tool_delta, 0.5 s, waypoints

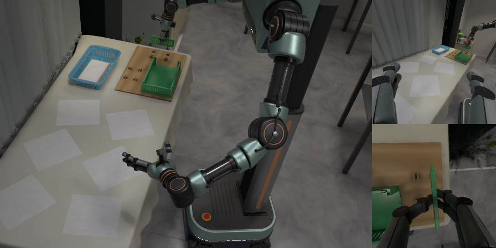R 7 1210 1914, -12 98 15, 21 -12 97, 0, tips 0 -7 144, 12 6 146, -12 6 146. L -18 1037 954, -46 23 85, 88 -1 48, 126, tips 0 75 145, 12 -74 147, -12 -74 147. Base. Camera 2064, 7 68 73, 99 -11 0

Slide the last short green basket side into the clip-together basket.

R460433473500500500500t500530479i500474484m500473484 L499499500500500500500 B500500500
